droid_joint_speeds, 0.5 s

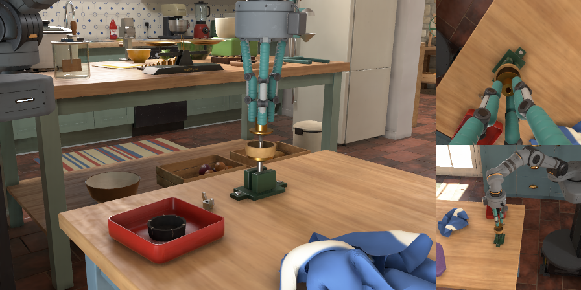R joints -23 -12 48 57 -26 90 29, 587 333 148, -1 0 -100, 36 93 0, 20. Torso joints 705. Base. Camera 1077 -346 314, -64 73 -26, 75 66 0

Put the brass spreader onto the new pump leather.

[0.01, -0.01, 0.01, 0.04, 0.03, -0.07, 0.03, 0.90, 0.000, 0.000, 0.000, 0.000]
